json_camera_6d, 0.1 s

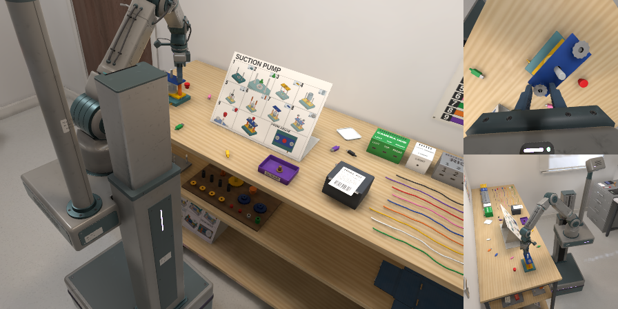R -227 -335 1422, -8 79 61, -19 -61 77, 35. Base. Camera 751, 7 -78 -62
{"arm": {"position": [-0.227, -0.335, 1.422], "rotation": [-0.979, 0.056, -0.196, -0.188, -0.613, 0.767], "gripper": 0.035}, "base": [0.000, 0.000, 0.000]}

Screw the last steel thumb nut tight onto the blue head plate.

{"arm": {"position": [-0.226, -0.334, 1.421], "rotation": [-0.764, 0.341, -0.547, -0.640, -0.507, 0.578], "gripper": 0.035}, "base": [0.000, 0.000, 0.000]}
